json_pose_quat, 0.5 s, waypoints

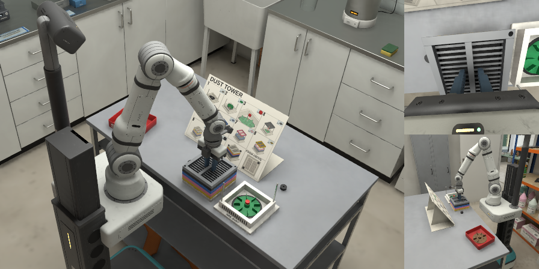R 363 -157 943, 0 0 -100, 1 -100 0, 26. Base. Camera -716 -1026 2283, 58 50 -65, 68 -73 6
{"arm": {"position": [0.363, -0.157, 0.943], "rotation": [0.001, -1.000, -0.006, 0.000], "gripper": 0.026}, "base": [0.000, 0.000, 0.000]}

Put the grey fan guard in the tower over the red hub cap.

{"arm": {"position": [0.363, -0.157, 0.945], "rotation": [0.002, -1.000, -0.003, -0.001], "gripper": 0.008}}
